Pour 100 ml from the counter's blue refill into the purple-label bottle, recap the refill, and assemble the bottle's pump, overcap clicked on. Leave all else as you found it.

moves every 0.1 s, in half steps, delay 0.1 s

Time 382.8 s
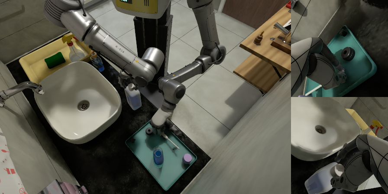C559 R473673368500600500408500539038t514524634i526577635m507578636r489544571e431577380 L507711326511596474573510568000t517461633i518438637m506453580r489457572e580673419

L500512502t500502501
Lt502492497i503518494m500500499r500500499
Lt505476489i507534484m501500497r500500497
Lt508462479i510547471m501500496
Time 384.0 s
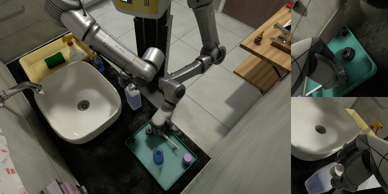C559 R473673368500600500408500539038t514524634i526577635m507578636r489544571e431577380 L507711327511596474573510568002t516462634i517435635m507453580r489457571e580673419

L500488502i500501501
L498482502t500500499
L498480502t501498499i500501500
L498486502
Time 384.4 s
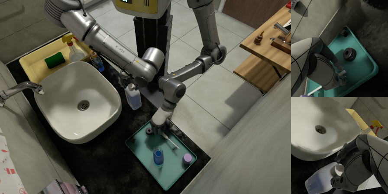C559 R473674368500600500408500539038t514524634i526577635m507578636r489544571e431577380 L507709327511596474573510568006t516466634i517434636m507453581r489457571e580672418

hold
hold
L498498504t500501500
L498498506t500497500i500503500
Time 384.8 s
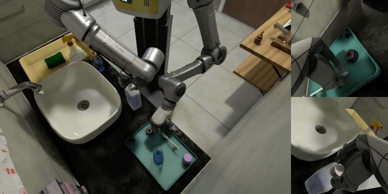C559 R473674368500600500408500539038t514524634i526577635m507578636r489544571e431577380 L507708327511596474573510568004t516465634i517435635m507453581r489457571e580672418

L498498506i500504500
L496498506t500496500i500504500
Lt501496500i501504500
Li501504500
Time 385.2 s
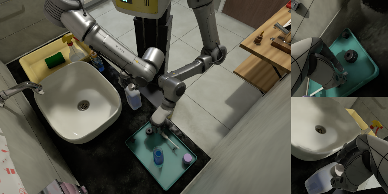C559 R473674368500600500408500539038t514524634i526577635m507578636r489544571e431577380 L506708327511596474573510568000t517462634i517439635m507453581r489457571e580673418

L500498502t500497500i500504500
Lt500497500i500504500
Lt500497501i500503500
L500502502t500497501
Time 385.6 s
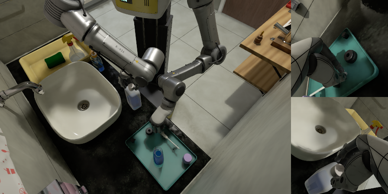C559 R473674368500600500408500539038t514524634i526577635m507578636r489544571e431577380 L506708327511596474573510568000t517458634i518443636m507453580r489457571e580672418

L500506502t500499500
L498510502t501487495i502514495m500500498r500500499
L498512502t502477490i504523490m500500497r500500497
L500512502t504467484i507533482m500500496
